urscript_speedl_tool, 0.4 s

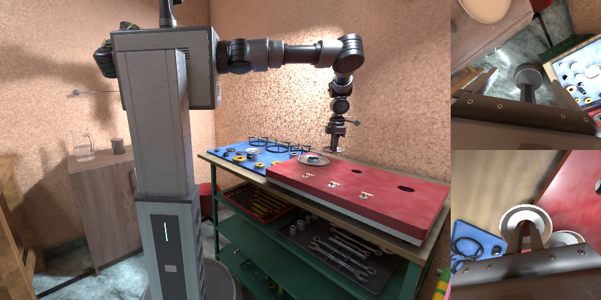R 527 315 982, 0 100 0, -14 0 -99, 16. L -328 44 1412, 0 100 0, 99 0 -11, 110. Base. Camera 436, -1 30 95, 100 2 0

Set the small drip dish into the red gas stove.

speedl(in_tool([0.000, 0.000, 0.000, 0.00, 0.00, 0.00]), a=5) # right
rq_move(210) # right
speedl(in_tool([0.000, 0.000, 0.000, 0.00, 0.00, 0.00]), a=5) # left
rq_move(0) # left
set_base([0.000, 0.000, -0.095])
